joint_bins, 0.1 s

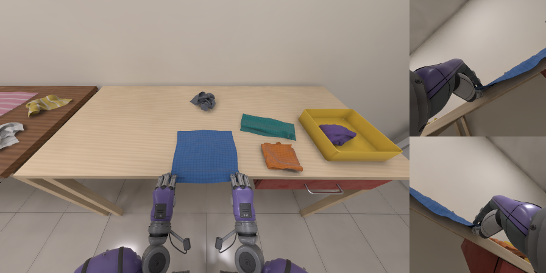R joints 10 30 -47 109 -109 -58 117, 393 -106 811, 91 0 -42, 42 0 91, 4, tips 15 37 124, 21 55 125, 4 57 125, -12 55 122. L joints 25 40 -67 109 -96 -74 114, 392 117 809, 90 0 -43, -43 0 -90, 5, tips 15 -37 124, 21 -56 125, 4 -57 125, -12 -55 122. Torso joints 412. Base. Head 0 48. Camera 172 0 1291, 67 0 -74, 0 -100 0

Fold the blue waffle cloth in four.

128 128 128 128 128 128 128 0 128 128 128 128 127 127 128 127 128 128 127 128 128 128 128 128 128 128 128 4 128 131 130 128 126 130 128 127 129 128 125 128 128 128 128 128 128 128
